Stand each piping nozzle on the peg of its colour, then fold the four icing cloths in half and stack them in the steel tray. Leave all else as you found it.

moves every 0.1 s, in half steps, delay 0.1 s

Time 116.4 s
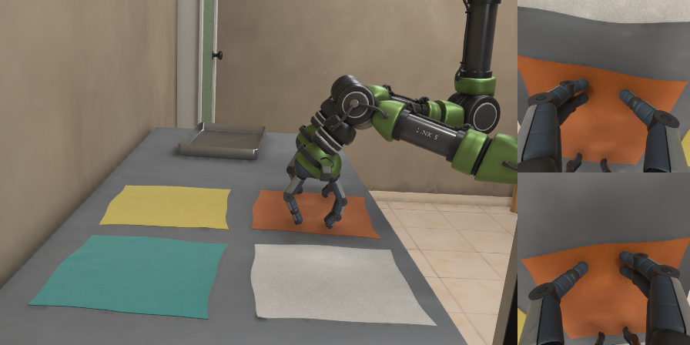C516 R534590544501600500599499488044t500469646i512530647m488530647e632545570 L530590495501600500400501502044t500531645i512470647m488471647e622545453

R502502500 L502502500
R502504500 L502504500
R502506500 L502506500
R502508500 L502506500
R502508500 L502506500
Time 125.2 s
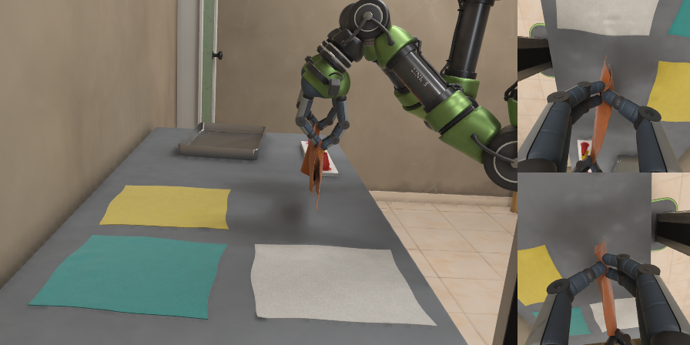C516 R534551544500600500599500487000t500495642i512507644m488508644e618545565 L531551495500600500400500502000t500506642i512493644m488492644e609545460

hold
hold
hold
hold
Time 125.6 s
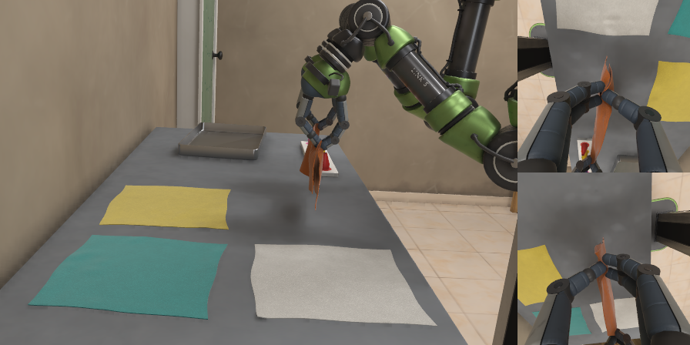C516 R534551544500600500599500487000t500495642i512507644m488508644e618545565 L531551495500600500400500502000t500506642i512493644m488492644e609545460

hold
hold
hold
hold
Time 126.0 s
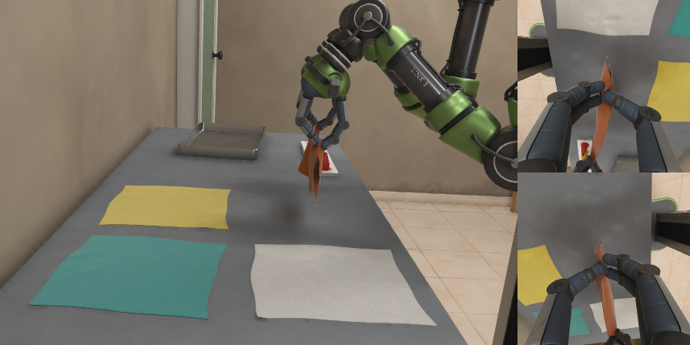C516 R534551544500600500599500487000t500495642i512507644m488508644e618545565 L531551495500600500400500502000t500506642i512493644m488492644e609545460

hold
hold
hold
hold
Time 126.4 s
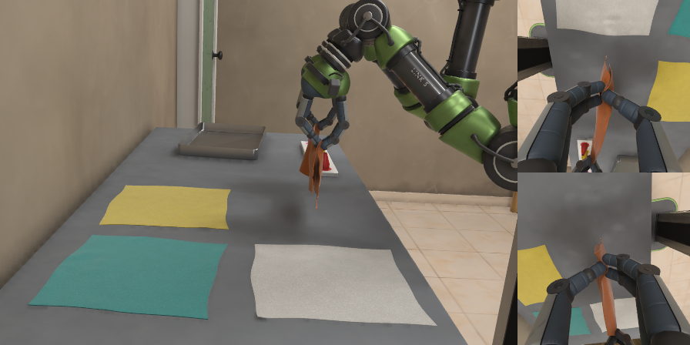C516 R534551544500600500599500487000t500495642i512507644m488508644e618545565 L531551495500600500400500502000t500506642i512493644m488492644e609545460

hold
hold
hold
hold
hold
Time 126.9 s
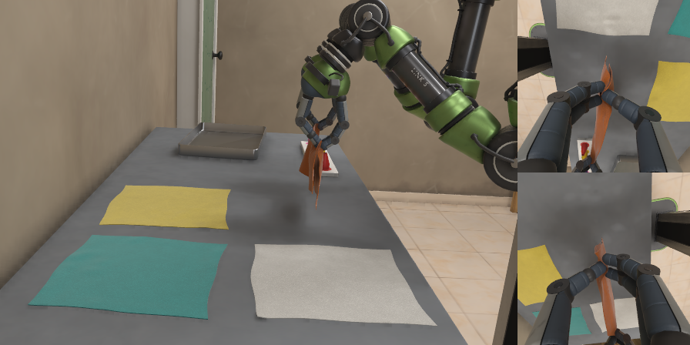C516 R534551544500600500599500487000t500495642i512507644m488508644e618545565 L531551495500600500400500502000t500506642i512493644m488492644e609545460

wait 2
R496498500 L498498498
R490498501 L490498499500500502500
R478498501 L478498499
R466498502500500502500 L466498500
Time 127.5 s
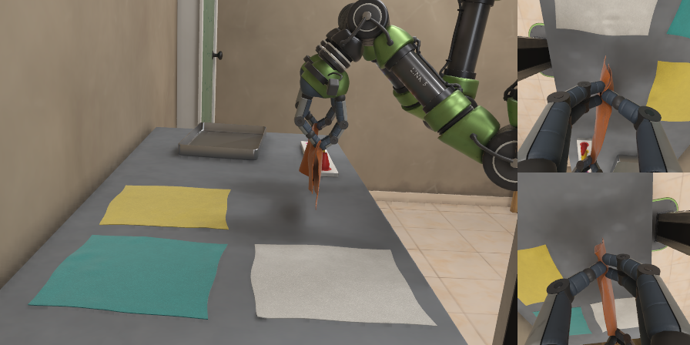C516 R533551544500600500599500487000t500495642i512507644m488508644e617545564 L530551495500600500400500502000t500506642i512493644m488492644e609545460

R452496503 L452496501500500502500
R440496504500500504500 L442496502500500504500
R430496504500498504500 L430496502
R424496503500498506500 L424496503500500506500
